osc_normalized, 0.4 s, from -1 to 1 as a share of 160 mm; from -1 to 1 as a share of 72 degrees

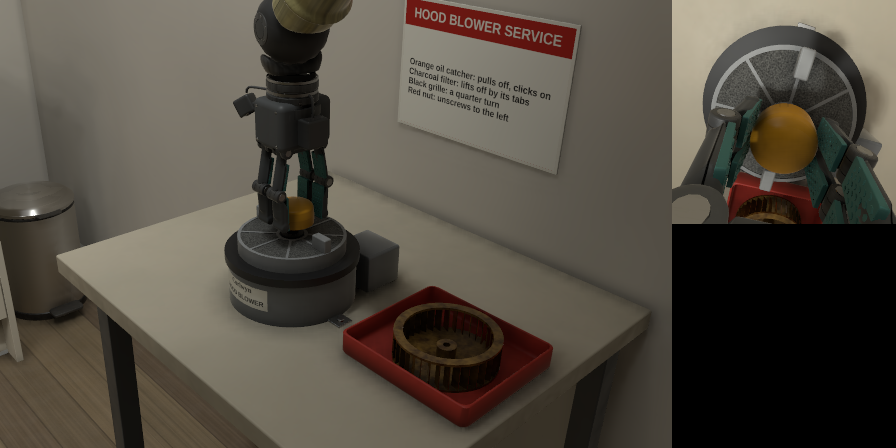R 716 -175 130, 0 0 -100, 96 -27 0, 51. Camera 3 -684 532, 76 47 -44, 54 -84 2

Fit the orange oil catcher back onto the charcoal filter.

[0.005, 0.005, -0.064, 0.000, 0.000, 0.000, 0.29]
